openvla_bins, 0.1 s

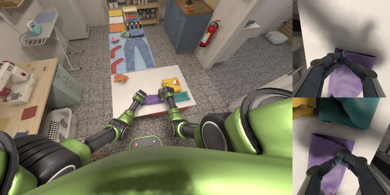R 151 23 1052, -3 58 81, 46 73 -51, 0, tips 0 -6 142, 12 -4 145, -12 3 145. L -41 51 1038, 8 57 82, -22 -79 57, 1, tips 0 11 145, 12 -8 148, -12 -6 147. Base. Head -9 63. Camera 1803, 0 -45 -89

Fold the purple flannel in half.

128 128 128 128 128 128 0 128 128 128 128 128 128 128 128 128 128 128 128 128 128 128 0 128 128 128 128 128 128 128 128 128 128 128 128 128 128
